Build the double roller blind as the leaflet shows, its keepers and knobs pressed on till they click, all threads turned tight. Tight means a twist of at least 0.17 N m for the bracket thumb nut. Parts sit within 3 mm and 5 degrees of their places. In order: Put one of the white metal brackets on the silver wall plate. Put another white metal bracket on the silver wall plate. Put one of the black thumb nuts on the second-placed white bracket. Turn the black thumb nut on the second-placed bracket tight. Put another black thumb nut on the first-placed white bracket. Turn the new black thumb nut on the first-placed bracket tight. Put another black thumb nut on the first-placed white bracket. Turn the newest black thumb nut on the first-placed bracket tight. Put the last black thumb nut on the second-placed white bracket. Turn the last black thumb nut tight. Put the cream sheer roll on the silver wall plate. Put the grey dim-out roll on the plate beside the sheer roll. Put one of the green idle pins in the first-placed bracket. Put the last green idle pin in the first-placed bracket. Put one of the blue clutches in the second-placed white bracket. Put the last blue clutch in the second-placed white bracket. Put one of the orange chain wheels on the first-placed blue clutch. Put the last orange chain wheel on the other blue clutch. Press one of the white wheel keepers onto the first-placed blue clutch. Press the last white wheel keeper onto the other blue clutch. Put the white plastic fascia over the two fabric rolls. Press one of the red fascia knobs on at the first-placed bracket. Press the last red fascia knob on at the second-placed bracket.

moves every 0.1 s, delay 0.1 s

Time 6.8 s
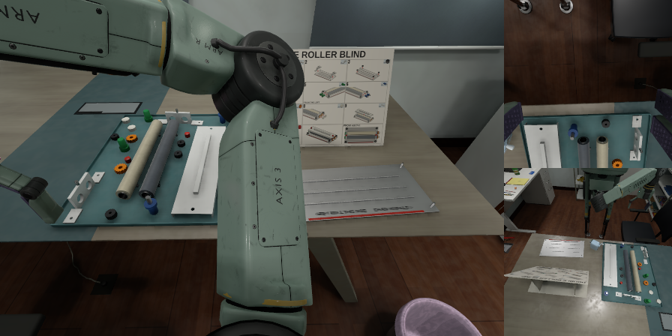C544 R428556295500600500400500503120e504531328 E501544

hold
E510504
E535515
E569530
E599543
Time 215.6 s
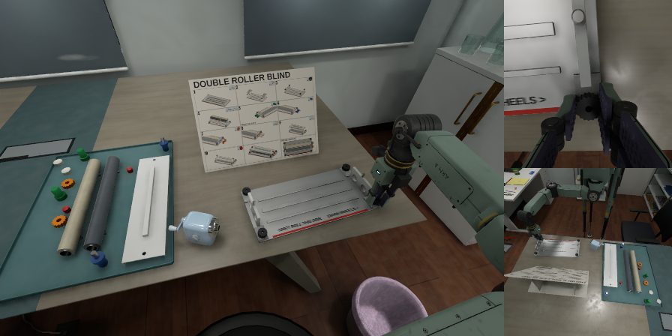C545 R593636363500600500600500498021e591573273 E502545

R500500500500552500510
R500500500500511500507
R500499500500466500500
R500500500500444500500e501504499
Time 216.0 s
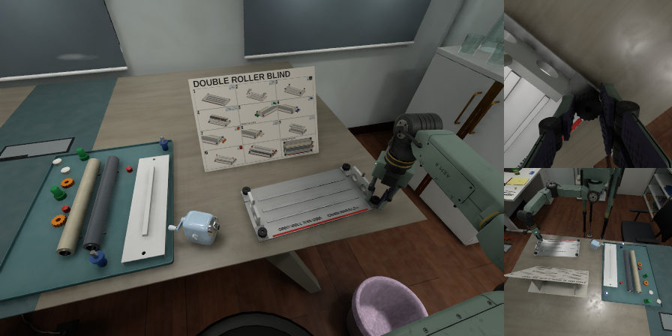C545 R594636363500600500591500459029e591573273 E502545

R500500500500440500500
R500501500500439500500
R500501500500447500487
R500500500500487500500
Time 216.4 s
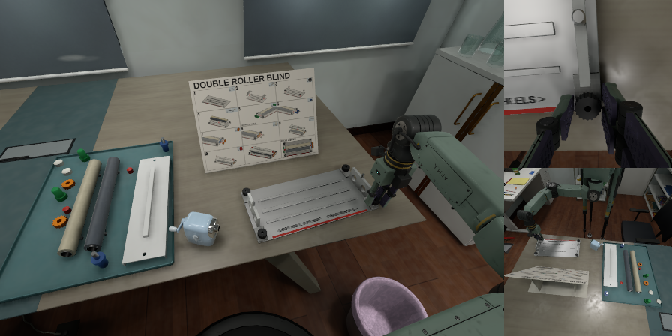C545 R594637363500600500590500543028e591575273 E502545

R500499500500533500500
R500500500500557500500
R500499500500560500500
R500499500500561499500e500503501
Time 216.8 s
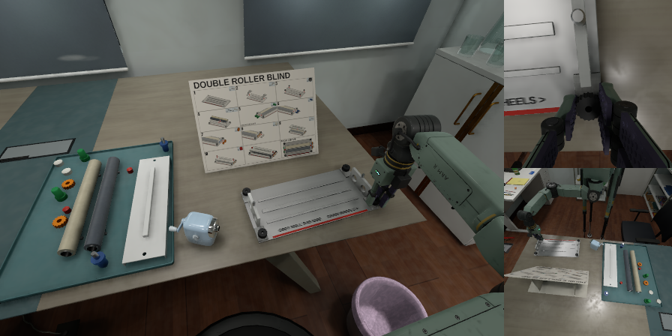C545 R593637363500600500600500498021e591574272 E502545

R500499500500552499510
R500499500500512500507
R500499500500467500500
R500500500500443500500
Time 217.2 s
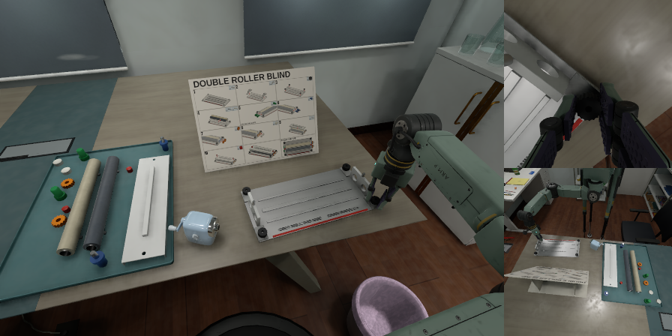C545 R593636363500600500591500459028e591574272 E502545

R500501500500439500500
R500501500500439500500
R500500499500448500487
R500500500500489500500
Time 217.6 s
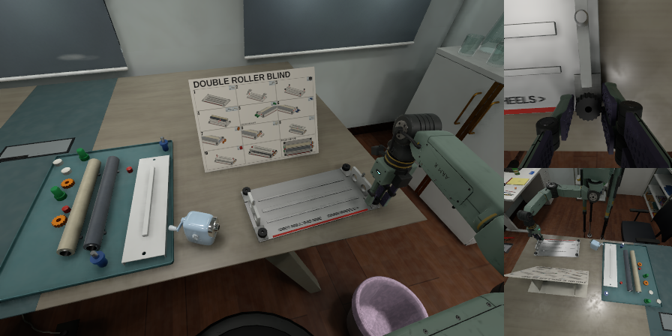C545 R593636363500600500590500543027e591574272 E502545

R500500500500533500500
R500500500500556500500
R500500500500560500500
R500500500500561500500e500502501
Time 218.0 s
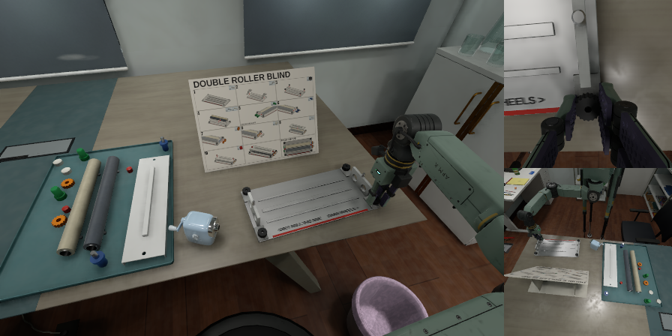C545 R593636363500600500600500499021e591573272 E502545

R500500500500552500510
R500500500500511500507
R500500500500468500500
R500500500500445500500
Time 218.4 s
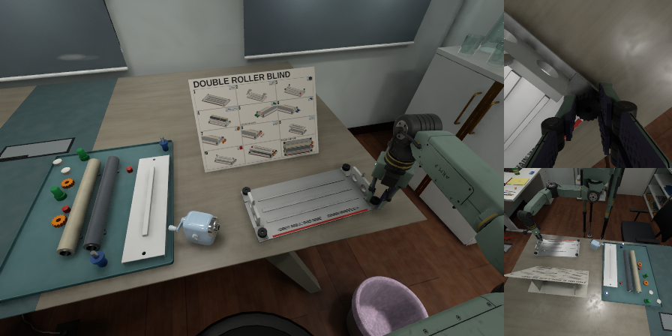C545 R594636363500600500591500459021e591574272 E502545

R500500500500440500500
R500500500500439500500
R500500500500447500487
R500500500500489500500
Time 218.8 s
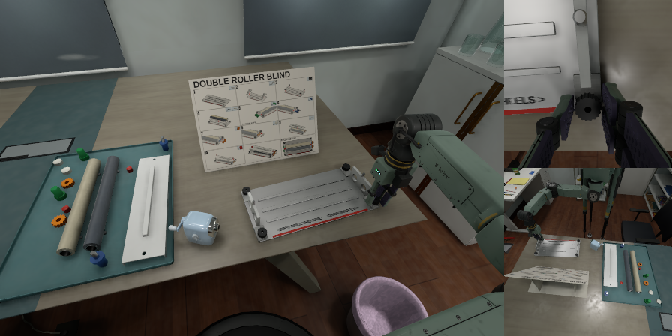C545 R594637363500600500590500543028e591573272 E502545

R500500500500534500500
R500500500500556500500e500502501
R500500500500560500500
R500499500500562500500
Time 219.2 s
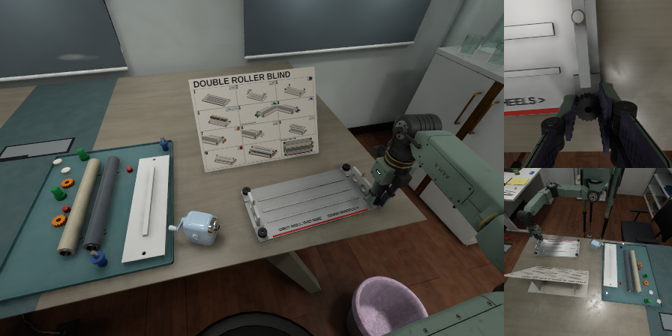C545 R593636363500600500600500500021e591573272 E502545

R500499500500556500510
R500499500500527500507
R500499500500498500500
R500500500500483500500
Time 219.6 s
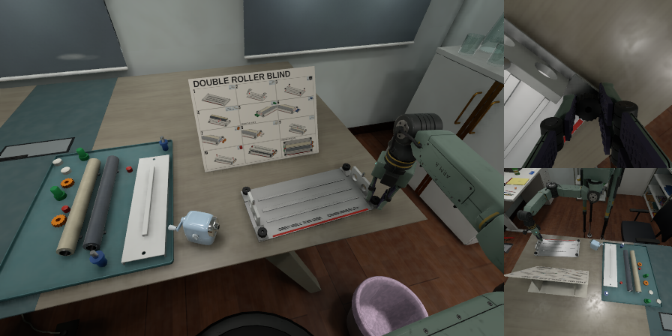C545 R594636363500600500583500445028e591573272 E502545

R500501500500480500500
R500501500500479500500
R500500500500477500500
R500500500500464500500
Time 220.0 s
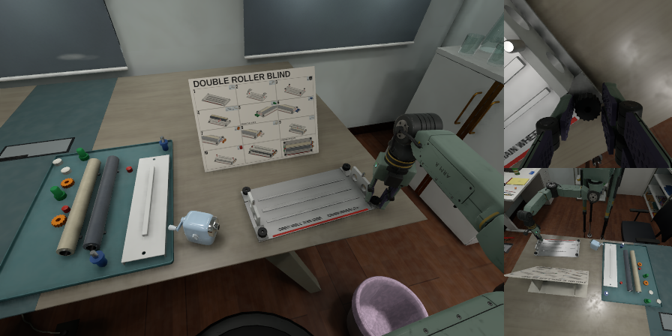C545 R594636363500600500596500472028e591573272 E502545

R500500500500449500500
R500500500500441500500
R500500500500447500487
R500500500500488500500e501504499
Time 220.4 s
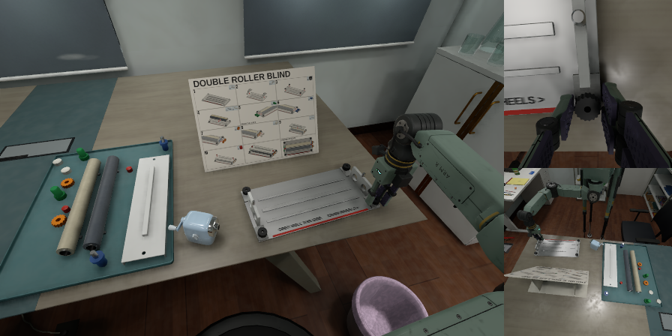C545 R594636363500600500591500542028e591573272 E502545

R500500500500533500500
R500500500500556500500
R500500500500560500500
R500500500500562500500
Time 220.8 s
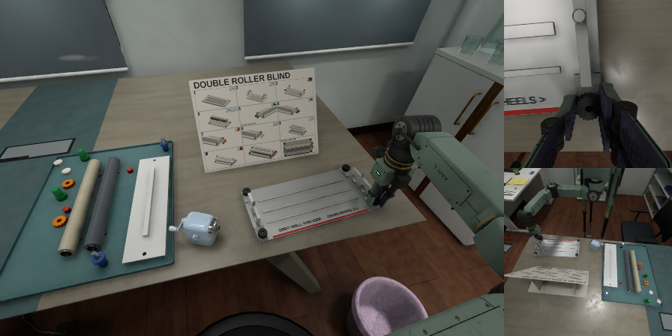C545 R593637363500600500600500500022e591575272 E502545

R500500500500553499507
R500500499500512500500
R500500499500467500500
R501500500500444500500
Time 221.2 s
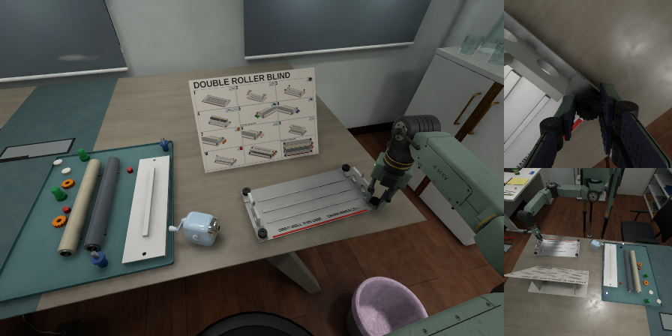C545 R593637362500600500591500458029e591574272 E502545

R500500501500438500500
R500500500500439500500
R500500500500444500500e500503501
R500500500500463500500
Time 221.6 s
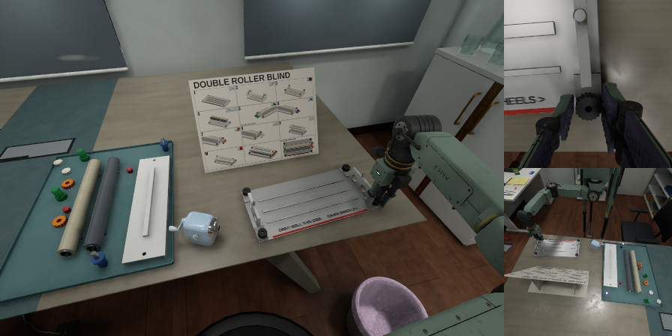C545 R594637363500600500590500543029e591574272 E502545

R500500500500487500500
hold
hold
R500500500500525500487
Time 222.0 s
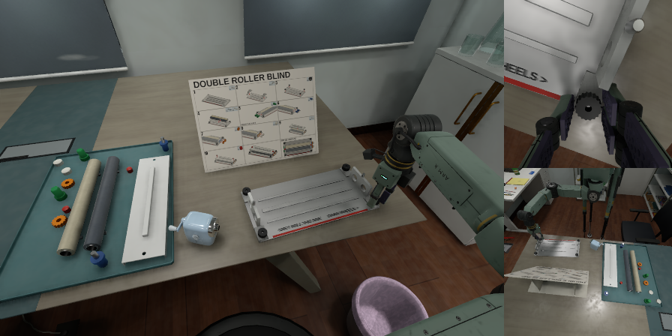C545 R594637363500600500579500562029e591574272 E502545

R500500500500549500500
R500500500500559500500
R500500500500561500500
R500500500500561500500
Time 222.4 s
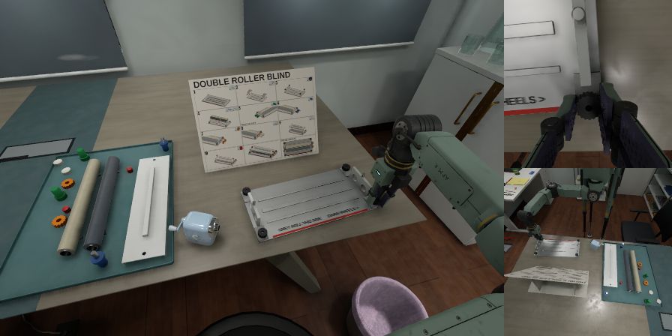C545 R593637363500600500600500499022e591574272 E502545

R500500500500552500507
R501500500500512500500e500503502
R501500500500467500500
R500500500500444500500
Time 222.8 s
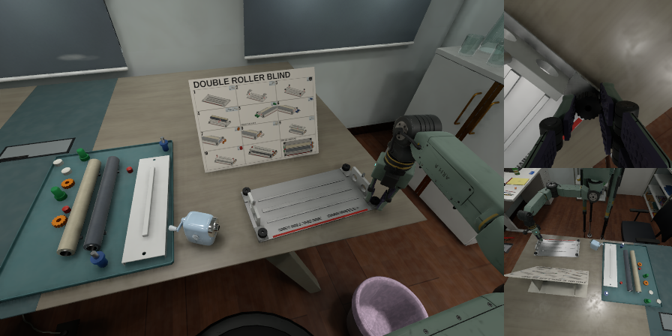C545 R594637363500600500591500458029e591574272 E502545

R499500500500439500500
R499500500500440500500
R500500500500447500487
R500500500500489500500
